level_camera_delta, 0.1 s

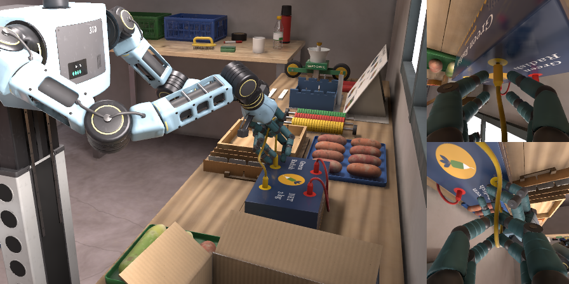R 152 403 1131, 42 71 57, -80 0 60, 0, tips 19 -5 129, 19 4 131, -19 5 130, -19 -4 130. L 175 488 1143, 25 64 -72, 94 1 33, 26, tips 19 21 131, 19 -21 131, -19 -21 131, -19 21 131. Base. Camera 635, 0 37 93, 100 0 0

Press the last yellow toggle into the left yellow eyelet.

R500500500t499524483i500462468m500464471r500536471 L497497509508499502500t500500500i500500500m500500500r500500500 B500500500
